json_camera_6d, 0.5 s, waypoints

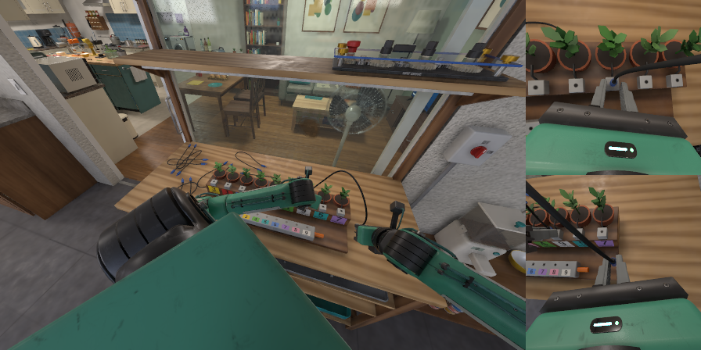R 331 176 586, 8 5 100, 99 9 -9, 11. L 176 107 718, 28 26 92, 87 33 -36, 25. Base. Head 51 43. Camera 683, 0 -73 -69
{"right": {"position": [0.331, 0.176, 0.586], "rotation": [0.093, -0.995, 0.043, 0.992, 0.088, -0.089], "gripper": 0.011}, "left": {"position": [0.176, 0.107, 0.718], "rotation": [0.397, -0.908, 0.135, 0.874, 0.330, -0.356], "gripper": 0.025}, "base": [0.000, 0.000, 0.000], "head": [0.888, 0.755]}

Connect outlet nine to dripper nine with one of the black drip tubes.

{"right": {"position": [0.233, 0.222, 0.566], "rotation": [0.169, -0.985, 0.032, 0.974, 0.161, -0.162], "gripper": 0.000}, "left": {"position": [0.182, 0.080, 0.653], "rotation": [0.523, -0.849, 0.073, 0.770, 0.434, -0.468], "gripper": 0.025}, "base": [0.000, 0.000, 0.000], "head": [0.887, 0.755]}
